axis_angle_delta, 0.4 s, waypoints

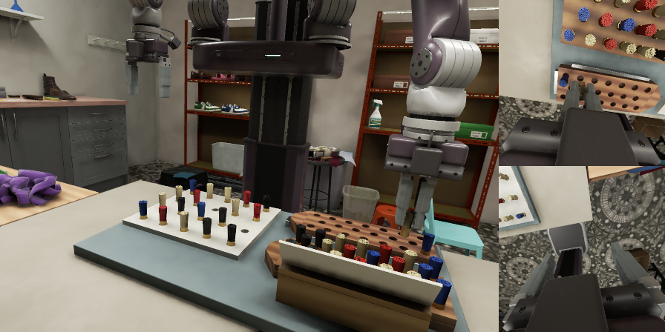R 317 -200 249, 0 0 -100, 0 -100 0, 94. L 429 422 94, 0 -1 -100, 1 -100 1, 13. Base. Camera 915 362 270, -88 -39 -25, -42 91 6

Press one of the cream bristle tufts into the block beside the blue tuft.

right position: 0.0 -0.1 0.0; rotation: 0.78 -0.61 -0.13 0.1
left position: -0.1 0.2 -1.3; rotation: 0.53 0.24 -0.81 0.7; gripper: 0.0
base: 0.0 0.0 0.0
